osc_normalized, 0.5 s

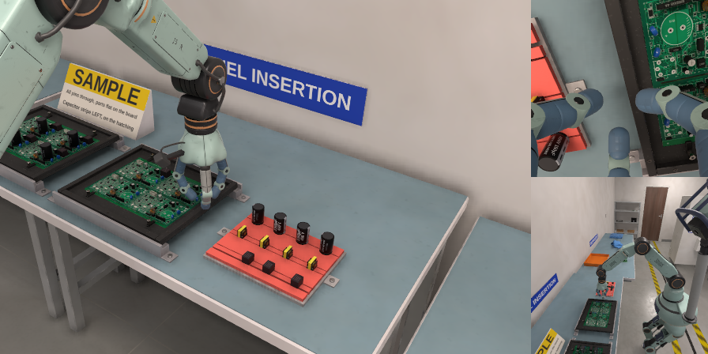R 531 20 71, 0 -2 -100, 69 72 -1, 30, tips 0 -23 147, 20 11 146, -20 11 147. Base. Camera -161 -539 682, 72 44 -54, 54 -84 4

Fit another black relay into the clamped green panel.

[-0.186, -0.464, 0.003, 0.016, -0.024, -0.563, 0.57, 0.000, 0.000, 0.000, 0.000, 0.000, 0.000, 0.000, 0.000, 0.000, 0.000, 0.000, 0.000]
